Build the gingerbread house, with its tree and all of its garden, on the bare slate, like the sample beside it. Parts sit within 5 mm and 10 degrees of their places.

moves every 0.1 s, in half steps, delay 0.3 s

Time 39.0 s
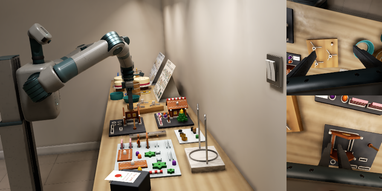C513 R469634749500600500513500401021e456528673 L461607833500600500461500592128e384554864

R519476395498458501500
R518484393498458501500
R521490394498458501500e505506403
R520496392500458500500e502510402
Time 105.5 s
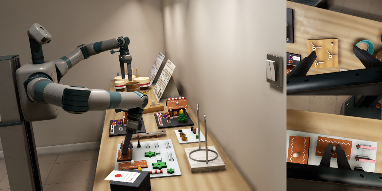C513 R463656620466594500499500600015e428572561 L461607832500600500461500592128e384555865

R499462503e501478502
R498434516498504496500
R500412537496510495500
R502406562492518492500
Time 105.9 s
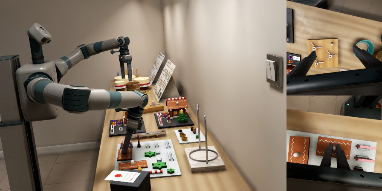C513 R463653620466594500499500600014e428570561 L461607832500600500461500592128e384555865

R502414584490526491500
R502426599489530489500
R502436605489532489500e553450556
R502446610490534487500
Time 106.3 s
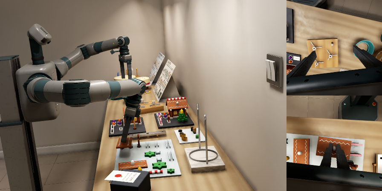C513 R463637631471596499510504599014e431564564 L461607832500600500461500592128e384555864

R503454611490534487500
R501460612488534488500
R503464611488534488500
R504468613488534488500e560452597
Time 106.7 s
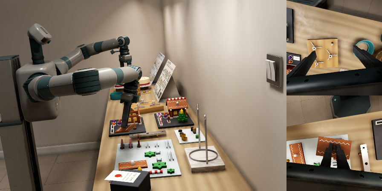C513 R464629648477597498528509596014e440555574 L461607832500600500461500592128e384555864

R503470611490536487500e554448603
R502472614489536485500
R501476612489536485500
R504478613489534485500
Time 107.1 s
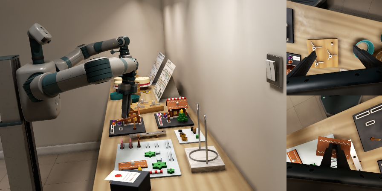C513 R465623668483598494548513587014e450547591 L461607832500600500461500592128e384554865

R503482611490534487500e535460626
R503484611488536488500
R503486611488536486500
R501488612489536485500
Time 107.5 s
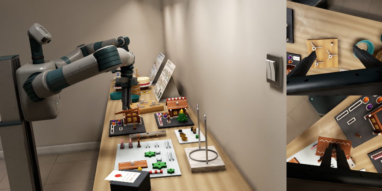C513 R466619687490599490566514574014e458539612 L461607833500600500461500592128e384554865

R501490612489534485500
R500492610489534485500e502476640
R502496610489534485500e495480645
R503500611489534485500
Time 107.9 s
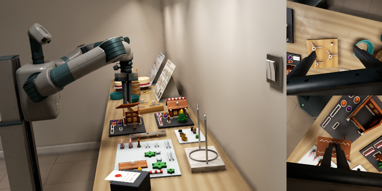C513 R467618707495599484581513557014e461533635 L461607833500600500461500592128e384555865

R501504612489536485500
R500510610489536485500
R500516610488534486500
R501524608488532486500
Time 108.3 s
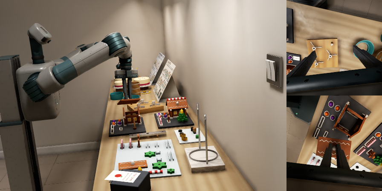C513 R467617727499597477592510537014e460530661 L461607833500600500461500592128e384554865

R499534602490532487500
R500544584493526488500
R500550563494520490500
R500546537497512493500
